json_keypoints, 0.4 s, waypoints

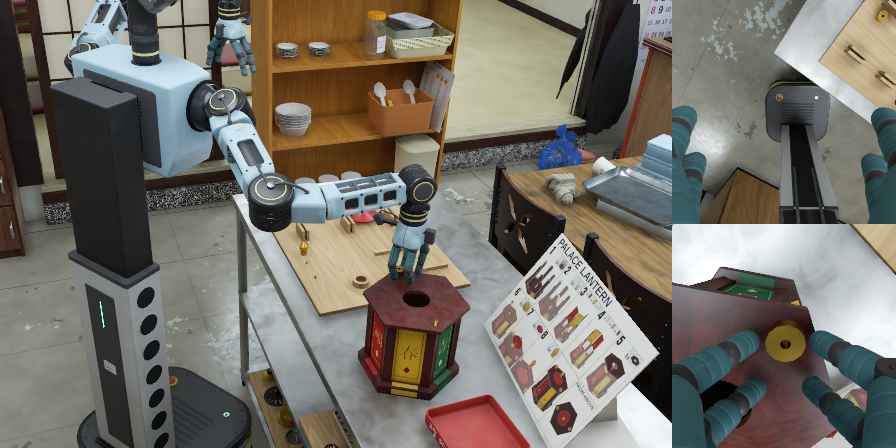R 162 -669 211, 0 0 -100, 100 10 0, 32, tips 19 -24 131, 19 24 131, -19 21 130, -19 -21 130. L 441 92 442, 0 0 -100, 0 -100 0, 112, tips 19 66 131, 19 -66 131, -19 -66 131, -19 66 131. Base. Camera -1047 -1258 1126, 72 47 -52, 57 -82 5
{"right": {"points": [161.3, -668.5, 330.8, 135.7, -671.2, 210.7, 187.6, -666.2, 210.8], "thumb": [18.7, -24.0, 131.1], "index": [18.6, 24.4, 130.7], "middle": [-18.6, 21.0, 130.2], "ring": [-18.6, -21.1, 130.4]}, "left": {"points": [441.0, 91.9, 561.9, 440.8, 26.2, 441.8, 440.7, 157.9, 442.0], "thumb": [18.6, 66.1, 131.0], "index": [18.6, -66.1, 131.1], "middle": [-18.6, -66.1, 131.0], "ring": [-18.6, 66.1, 131.0]}, "base": [0.0, 0.0, 0.000]}

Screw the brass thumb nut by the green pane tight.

{"right": {"points": [178.1, -658.4, 330.7, 168.2, -681.5, 210.7, 188.0, -634.9, 210.7], "thumb": [18.7, -23.9, 131.1], "index": [18.6, 23.7, 130.6], "middle": [-18.6, 22.6, 130.5], "ring": [-18.6, -22.6, 130.7]}, "left": {"points": [440.8, 91.9, 561.9, 440.7, 26.3, 441.8, 440.6, 158.0, 442.0]}}
